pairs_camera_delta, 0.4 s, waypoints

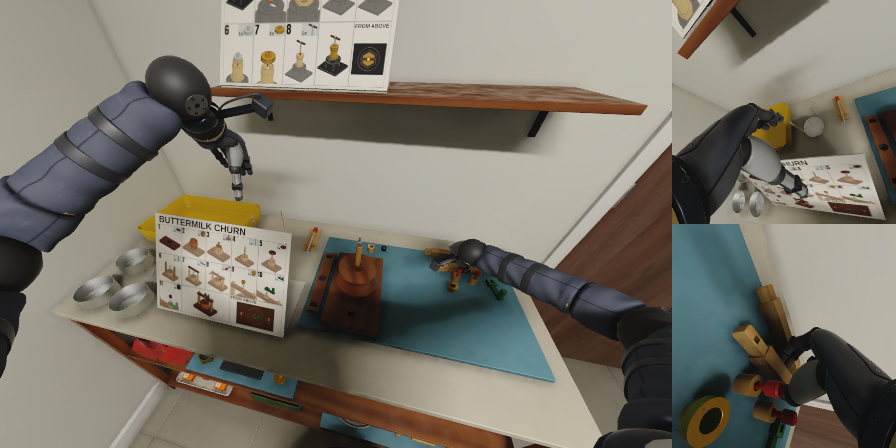R 447 145 787, 51 66 55, -2 -63 77, 29, tips 15 25 124, 23 69 126, 6 68 125, -10 40 66, -21 39 60. L -210 -96 506, 0 78 63, 15 62 -77, 96, tips 15 12 123, 21 -106 124, 4 -106 125, -13 -107 122, -28 -104 102. Base. Camera 648, 0 -78 -63

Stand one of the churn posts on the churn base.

R: position x=+0 y=+0 z=+1 rotation rx=-0.1 ry=+0.0 rz=+0.0 grip=-14 thumb thumb_x=+0 thumb_y=+7 thumb_z=+0 index index_x=+0 index_y=-10 index_z=+0 middle middle_x=+0 middle_y=-8 middle_z=+0 ring ring_x=+0 ring_y=-1 ring_z=+0 little little_x=+0 little_y=+1 little_z=+0 | L: position x=+0 y=+0 z=+0
